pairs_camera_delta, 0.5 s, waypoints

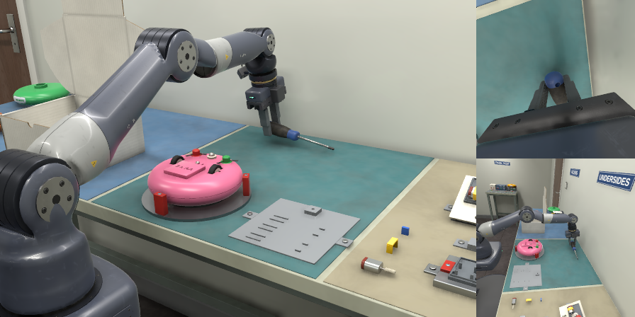R 87 -80 1364, 18 88 45, 58 -46 67, 33. Base. Camera 464, -5 -93 -36

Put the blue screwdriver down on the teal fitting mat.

position x=-55 y=-75 z=-104 rotation rx=+17.5 ry=-15.3 rz=+26.7 grip=-33 | base forward=+0 left=+0 turn_left=+0.0
